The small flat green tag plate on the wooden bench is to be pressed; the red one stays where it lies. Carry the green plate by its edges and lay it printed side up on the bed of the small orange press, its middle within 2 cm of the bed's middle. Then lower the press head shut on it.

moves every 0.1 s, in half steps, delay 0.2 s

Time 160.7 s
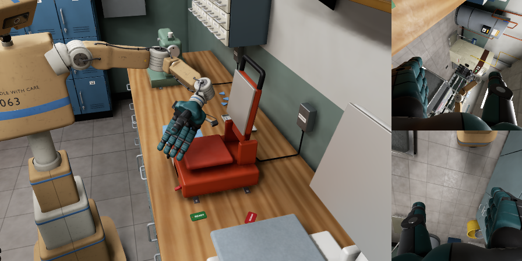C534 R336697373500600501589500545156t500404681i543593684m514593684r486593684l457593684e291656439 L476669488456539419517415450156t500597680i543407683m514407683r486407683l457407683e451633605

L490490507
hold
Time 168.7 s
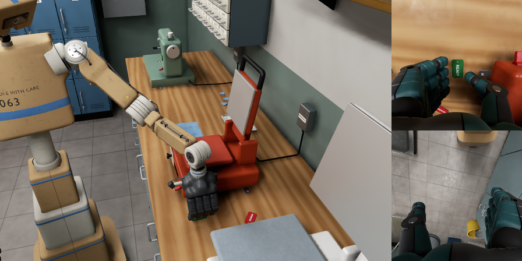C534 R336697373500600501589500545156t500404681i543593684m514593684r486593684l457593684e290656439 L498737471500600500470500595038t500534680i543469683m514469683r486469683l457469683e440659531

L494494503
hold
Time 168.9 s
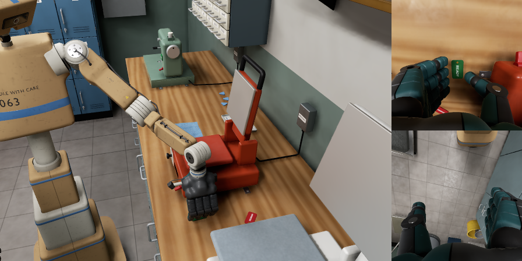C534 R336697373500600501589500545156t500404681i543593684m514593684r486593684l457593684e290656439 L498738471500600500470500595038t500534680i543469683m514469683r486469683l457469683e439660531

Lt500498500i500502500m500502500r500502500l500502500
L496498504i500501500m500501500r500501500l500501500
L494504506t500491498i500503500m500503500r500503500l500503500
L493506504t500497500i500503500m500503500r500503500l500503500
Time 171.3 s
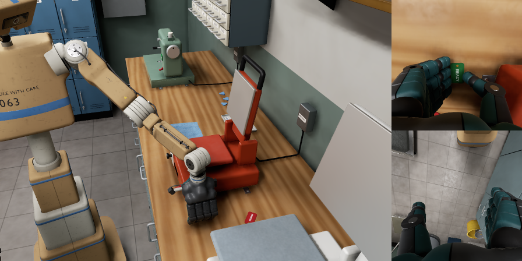C534 R336697373500600501589500545156t500404681i543593684m514593684r486593684l457593684e290656439 L498744471500600500470500595026t500528680i543475683m514475683r486475683l457475683e438659527

Lt500495500i500504500m500504500r500504500l500504500
Lt500495500i500504500m500504500r500504500l500504500
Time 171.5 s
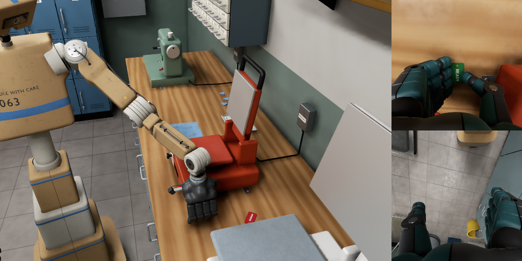C534 R336697373500600501589500545156t500404681i543593684m514593684r486593684l457593684e290656439 L498744471500600500470500595022t500525680i543477683m514477683r486477683l457477683e438659527

Lt500495500i500504500m500504500r500504500l500504500
Lt500495500i500504500m500504500r500504500l500504500
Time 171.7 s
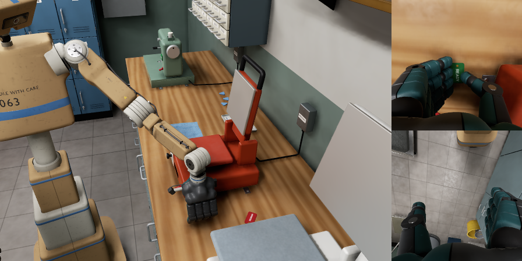C534 R336697373500600501589500545156t500404681i543593684m514593684r486593684l457593684e290656439 L498744471500600500470500595017t500523680i543480683m514480683r486480683l457480683e438659527

Lt500495500i500504500m500504500r500504500l500504500
Lt500495500i500504500m500504500r500504500l500504500
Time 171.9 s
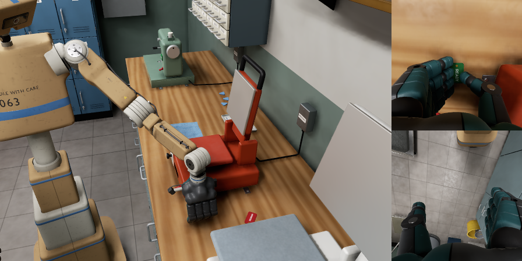C534 R336697373500600501589500545156t500404681i543593684m514593684r486593684l457593684e290656439 L498744471500600500470500595012t500520680i543482683m514482683r486482683l457482683e438659527

Lt500499500i500504500m500499500r500499500l500504500
L493496507i500505500m500499500r500499500l500505500
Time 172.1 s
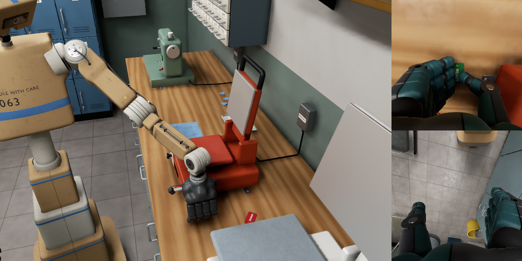C534 R336697373500600501589500545156t500404681i543593684m514593684r486593684l457593684e290656439 L498744471500600500470500595009t500519681i543484683m514484683r486484683l457484683e438659527

Lt500500499
hold
Li500505500l500505500
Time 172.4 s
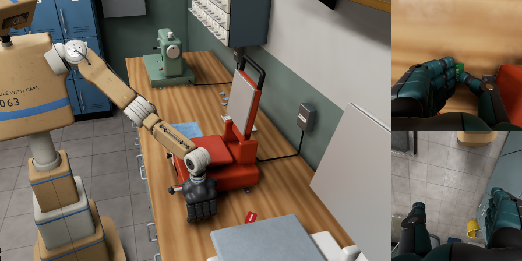C534 R336697373500600501589500545156t500404681i543593684m514593684r486593684l457593684e290656439 L498744471500600500470500595009t500519681i543484684m514484684r486484684l457484684e438658527

L491496506
Li500505500l500505500
L491498506i500506500l500506500
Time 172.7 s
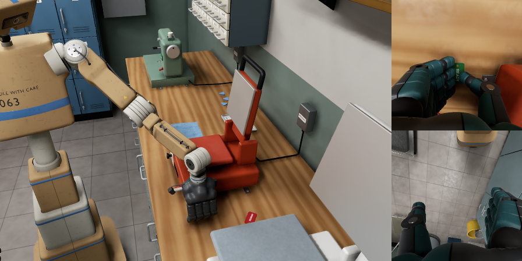C534 R336697373500600501589500545156t500404681i543593684m514593684r486593684l457593684e290656439 L498744471500600500470500595009t500520680i543485684m514485684r486485684l457485684e438658527

Lt500495498i500502499m500502499r500502499l500503499
L491496506t500487495i500506498m500506498r500506498l500506498
Lt500480491i500509496m500509496r500509496l500509496
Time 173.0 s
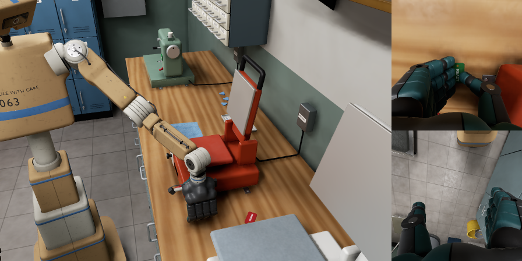C534 R336697373500600501589500545156t500404681i543593684m514593684r486593684l457593684e290656439 L498744471500600500470500595009t500520680i543485684m514485684r486485684l457485684e438658527

Lt500479490
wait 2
L491498506
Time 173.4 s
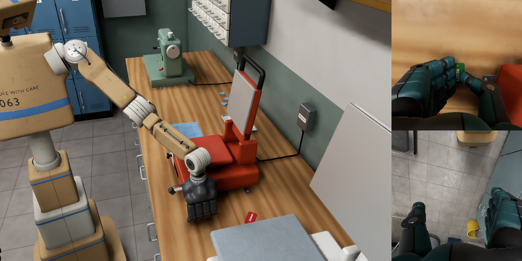C534 R336697373500600501589500545156t500404681i543593684m514593684r486593684l457593684e291656439 L498744471500600501470500595009t500520680i543485684m514485684r486485684l457485684e438658527

hold
hold
L491490506
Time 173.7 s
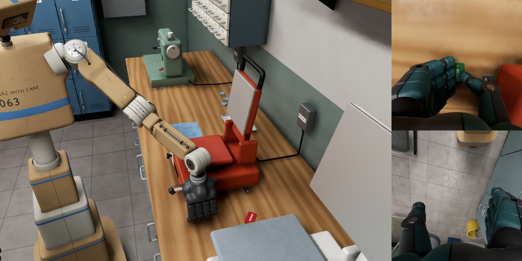C534 R336697373500600501589500545156t500404681i543593684m514593684r486593684l457593684e291656439 L498744471500600500470500595009t500520680i543485684m514485684r486485684l457485684e438658527

L491484506
L493472507
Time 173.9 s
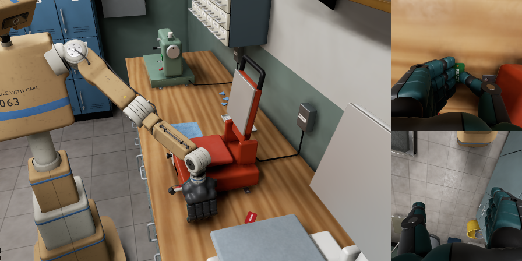C534 R336697373500600501589500545156t500404681i543593684m514593684r486593684l457593684e291656439 L498744471500600501470500595009t500520680i543485684m514485684r486485684l457485684e438658526

L491456508
L496436515499496501500
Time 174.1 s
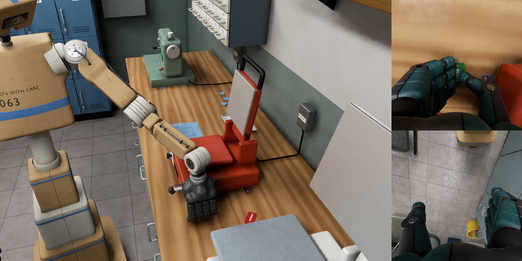C534 R336697373500600501589500545156t500404681i543593684m514593684r486593684l457593684e291656439 L498743471500600501470499595009t500520680i543485684m514485684r486485684l457485684e438658527

L502420528499490501500
L508412543499484501500
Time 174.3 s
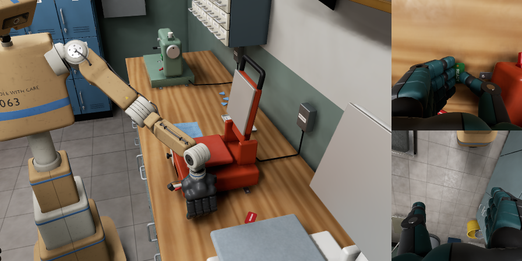C534 R336697373500600501589500545156t500404681i543593684m514593684r486593684l457593684e290656439 L498738472500600500470500595009t500520680i543485684m514485684r486485684l457485684e439660530

L510410554500480500500
L513414562501476501500
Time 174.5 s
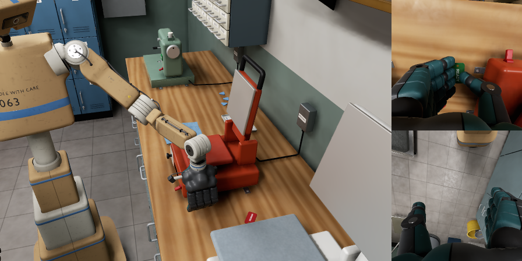C534 R336697373500600501589500545156t500404681i543593684m514593684r486593684l457593684e290656439 L499730475501600500465501594009t500520680i543485684m514485684r486485684l457485684e441661535

L513418571500474503500
L510424577500474503500
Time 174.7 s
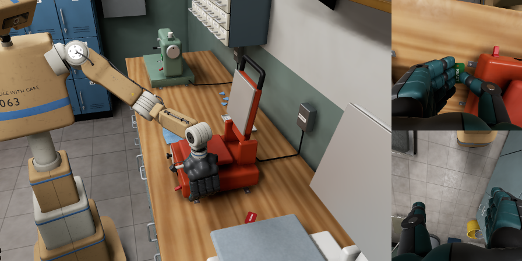C534 R336697373500600501589500545156t500404681i543593684m514593684r486593684l457593684e290656439 L500720481501600500458501591009t500520680i543485684m514485684r486485684l457485684e444660543

L510430582500474503500
L510440588500474503500
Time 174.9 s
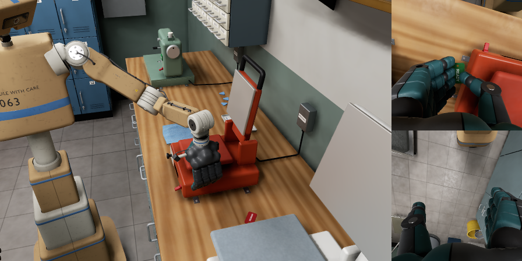C534 R336697373500600501589500545156t500404681i543593684m514593684r486593684l457593684e290656439 L502712488501600500450501586009t500520680i543485684m514485684r486485684l457485684e447658550

L508448595500476500500
L507462599500476500500
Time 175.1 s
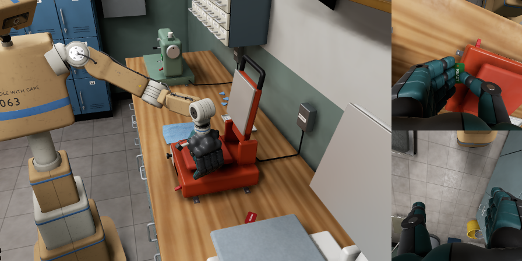C534 R336697373500600501589500545156t500404681i543593684m514593684r486593684l457593684e290656439 L503705497500600500442500581009t500520680i543485684m514485684r486485684l457485684e451655559

L505474603500474503500
L503484606500474503500
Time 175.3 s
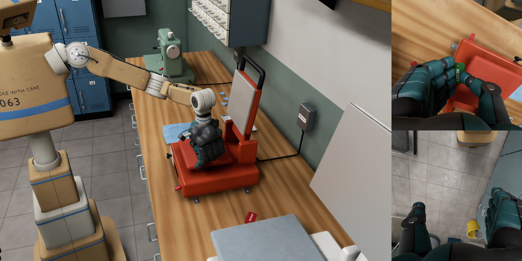C534 R336697373500600501589500545156t500404681i543593684m514593684r486593684l457593684e290656439 L504701507501600500435501576009t500520680i543485684m514485684r486485684l457485684e453651570

L501490605499476501500
L501496596500478500500
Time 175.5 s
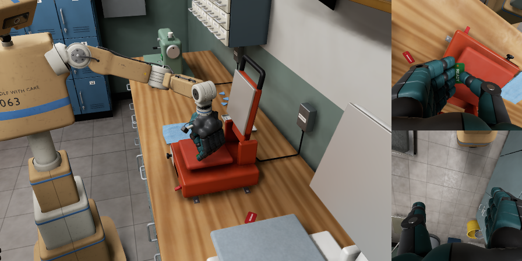C534 R336697373500600501589500545156t500404681i543593684m514593684r486593684l457593684e290656439 L505699518500600500428500569009t500520680i543485684m514485684r486485684l457485684e454646581

L501500585500478500500
L499508557500486500500
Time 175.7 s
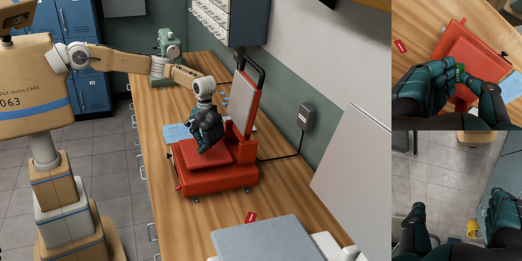C534 R336697373500600501589500545156t500404681i543593684m514593684r486593684l457593684e290656439 L505699529500600500422501563009t500520680i543485684m514485684r486485684l457485684e454638593

L498514530500492500500
L497514511
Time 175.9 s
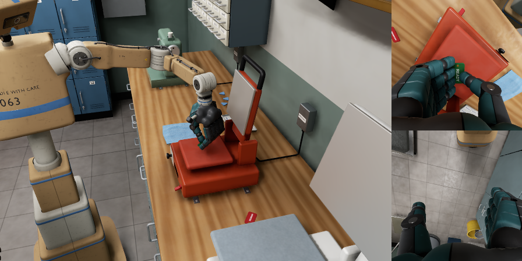C534 R336697374500600501589500545156t500404681i543593684m514593684r486593684l457593684e290656439 L506699537501600500418501557009t500520680i543485684m514485684r486485684l457485684e453630601

L497508506
L496502504
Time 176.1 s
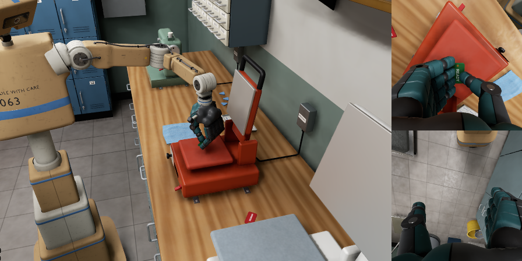C534 R336697373500600501589500545156t500404681i543593684m514593684r486593684l457593684e290656438 L506702539501600500417501555009t500520680i543485684m514485684r486485684l457485684e452629603

hold
hold
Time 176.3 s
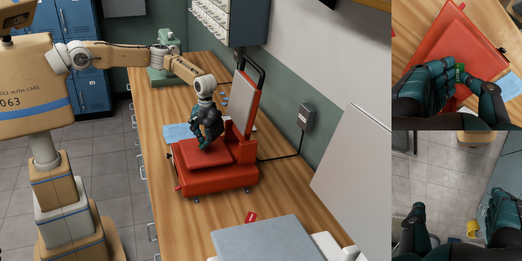C534 R336697373500600501589500545156t500404681i543593684m514593684r486593684l457593684e291656439 L506703539500600500416500555009t500520680i543485684m514485684r486485684l457485684e452630604

L496494504500500500500
hold
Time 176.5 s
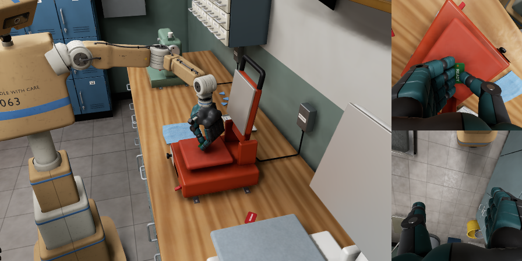C534 R336697373500600500589500545156t500404681i543593684m514593684r486593684l457593684e290656439 L506703539500600500416500555009t500520680i543485684m514485684r486485684l457485684e452630604

L496500504
L494504506
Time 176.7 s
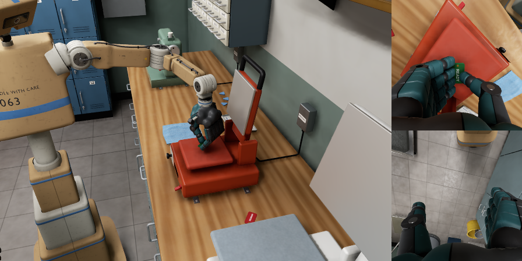C534 R336697373500600500589500545156t500404681i543593684m514593684r486593684l457593684e290656439 L506703539500600500416500555009t500520680i543485684m514485684r486485684l457485684e452630604

L496506507
L496506507500500500500
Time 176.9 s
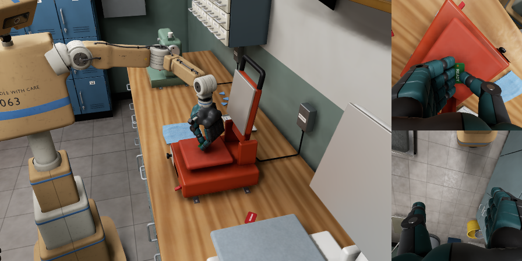C534 R336697373500600501589500545156t500404681i543593684m514593684r486593684l457593684e290656439 L506704539500600500416500555009t500520680i543485684m514485684r486485684l457485684e452630604

L494506508
L494504508
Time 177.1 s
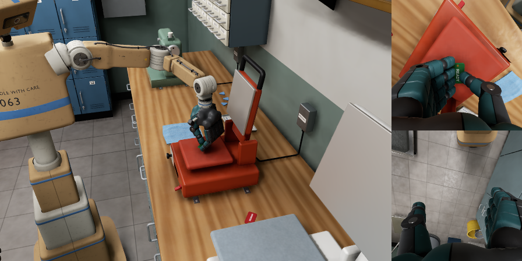C534 R336697373500600501589500545156t500404681i543593684m514593684r486593684l457593684e290656439 L506705540500600500416500555009t500520680i543485684m514485684r486485684l457485684e452631604

L496504507
L494506506
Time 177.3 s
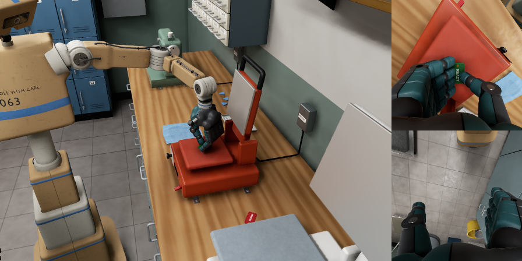C534 R336697373500600501589500545156t500404681i543593684m514593684r486593684l457593684e290656439 L505706540500600500416500555009t500520680i543485684m514485684r486485684l457485684e452631604

L494506506
L496506504
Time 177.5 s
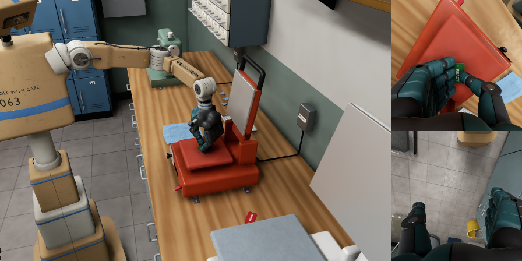C534 R336697373500600501589500545156t500404681i543593684m514593684r486593684l457593684e290656439 L505707541500600500416500555009t500520680i543485684m514485684r486485684l457485684e451632604

L497506503
L496506501
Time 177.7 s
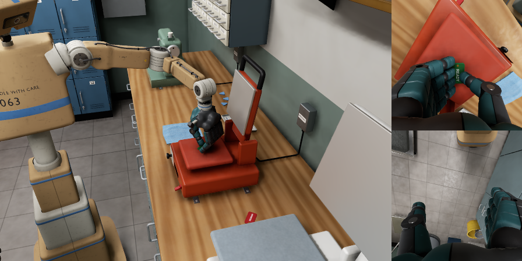C534 R336697373500600501589500545156t500404681i543593684m514593684r486593684l457593684e290656439 L505708541500600500417500555009t500520680i543485684m514485684r486485684l457485684e451632604

L497506503
L494496503
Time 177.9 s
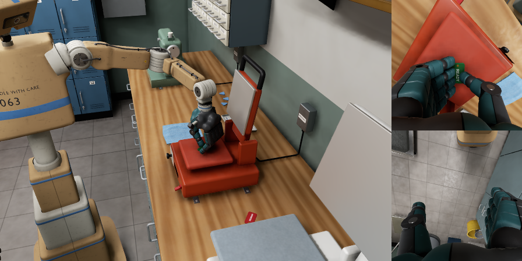C534 R336697373500600501589500545156t500404681i543593684m514593684r486593684l457593684e290656439 L505709541500600500417500555009t500520680i543485684m514485684r486485684l457485684e451634604

hold
L497496503
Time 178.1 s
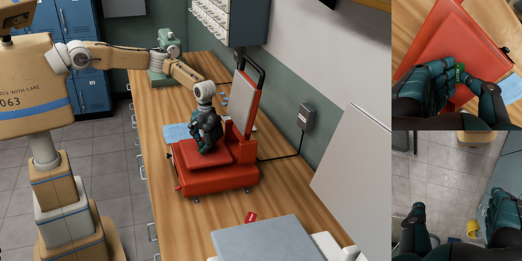C534 R336697373500600501589500545156t500404681i543593684m514593684r486593684l457593684e290656439 L505710541500600500417500555009t500520680i543485684m514485684r486485684l457485683e451634604

hold
hold
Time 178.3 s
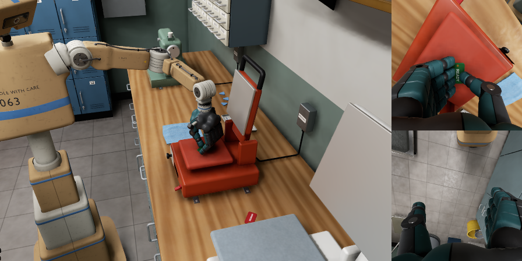C534 R336697373500600501589500545156t500404681i543593684m514593684r486593684l457593684e291656439 L505710541500600500417500555009t500520680i543485684m514485684r486485684l457485683e451634604

hold
L497494503
Lt500483492i500506497m500506497r500506497l500506497
Lt500496497i500496499m500496499r500496499l500496499
L497492503t500510500i500486500m500493499r500493499l500486500
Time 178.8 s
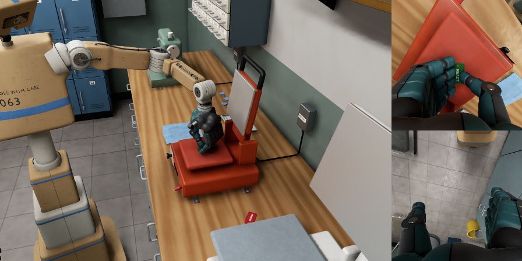C534 R336697373500600501589500545156t500404681i543593684m514593684r486593684l457593684e291656439 L505710541500600500416500555009t500520680i543485684m514485684r486485684l457485683e451634604

L496490504t500516501i500485500m500485500r500485500l500485500
L496488504t500517502i500487501m500486501r500486501l500487501
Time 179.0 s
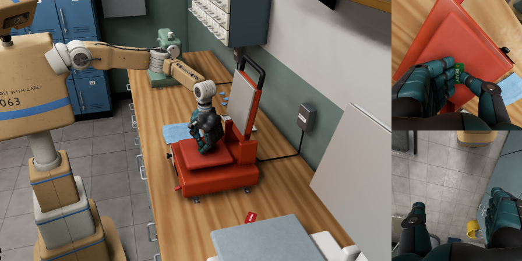C534 R336697373500600501589500545156t500404681i543593684m514593684r486593684l457593684e290656439 L505710541500600500416500555010t500519679i543483683m514483683r486483683l457483683e451634604

L497484503t500511501
L496468501m500496500r500496500
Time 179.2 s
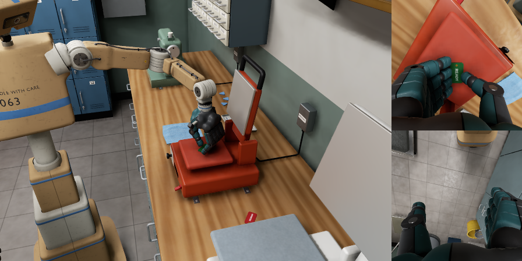C534 R336697373500600501589500545156t500404681i543593684m514593684r486593684l457593684e290656439 L505709541500600500416500555027t500527680i543474683m514474683r486474683l457474683e451634604

L497450503501498499500i500499500m500499500r500499500l500499500
L506422503506490492500
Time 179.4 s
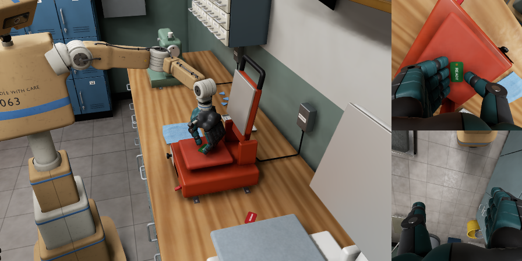C534 R336697373500600501589500545156t500404681i543593684m514593684r486593684l457593684e290656439 L505708541500600500416500555038t500533680i543469684m514469684r486469684l457469684e451633604

L517400503510480482500
L527386502512472472500
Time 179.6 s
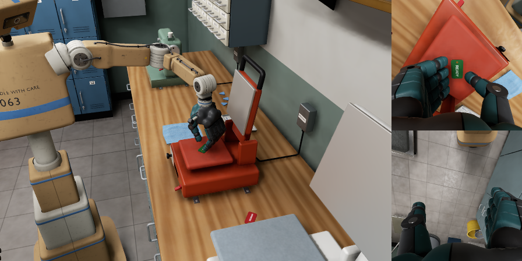C534 R336697373500600501589500545156t500404681i543593684m514593684r486593684l457593684e290656439 L506702541501600501416500554040t500534680i543469684m514469684r486469684l457469684e452629605

L532384502513468465500
L534384503511466459500
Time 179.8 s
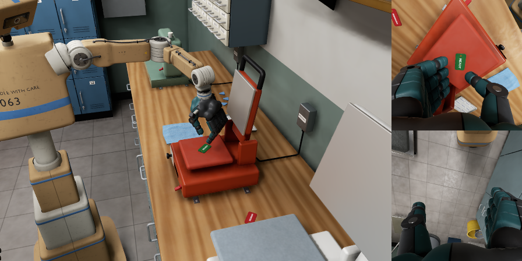C534 R336697373500600501589500545156t500404681i543593684m514593684r486593684l457593684e290656439 L509690541509599506411505546040t500534680i543469684m514469684r486469684l457469684e453621604

L535386505509466455500
L534388509506468452500
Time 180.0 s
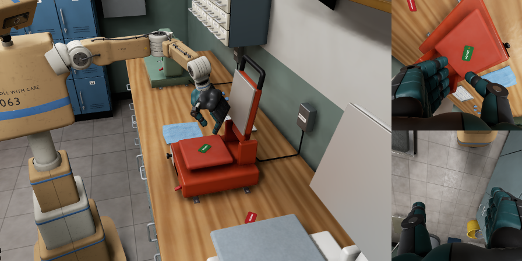C534 R336697373500600501589500545156t500404681i543593684m514593684r486593684l457593684e290656439 L513678540522597513408516536040t500535680i543469684m514469684r486469684l457469684e454614603

L532392510504470452500
L531394512501474449500
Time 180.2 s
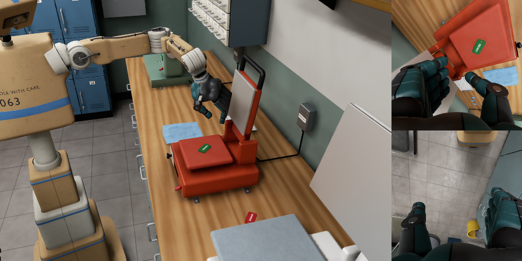C534 R336697373500600501589500545156t500404681i543593684m514593684r486593684l457593684e290656439 L518666540536591519408531525040t500535680i543469684m514469684r486469684l457469684e454610602

L529394513499476448500
L532396516497478448500
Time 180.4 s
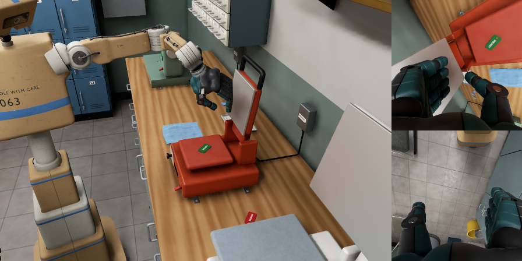C534 R336697373500600500589500545156t500404681i543593684m514593684r486593684l457593684e290656439 L522655541550583525413547515040t500535680i543469684m514469684r486469684l457469684e454607601

L534400518495480446500
L535404522494482445500
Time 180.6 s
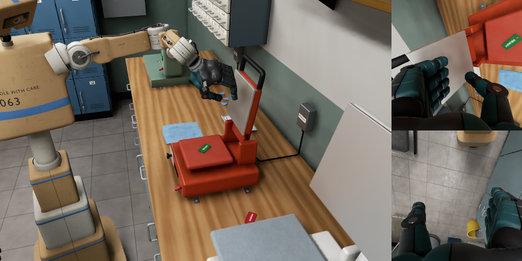C534 R336697373500600501589500545156t500404681i543593684m514593684r486593684l457593684e290656439 L526643541563572529423564507040t500535680i543469684m514469684r486469684l457469684e454605600

L536408523494484445500
L542414529494488448500
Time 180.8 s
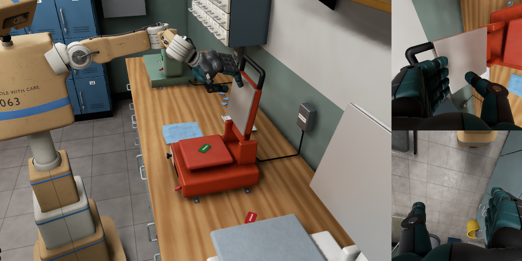C534 R336697373500600501589500545156t500404681i543593684m514593684r486593684l457593684e290656439 L531632542574559533437578501040t500535680i543469684m514469684r486469684l457469684e455605599

L543426530495490452500
L539456529498494469500
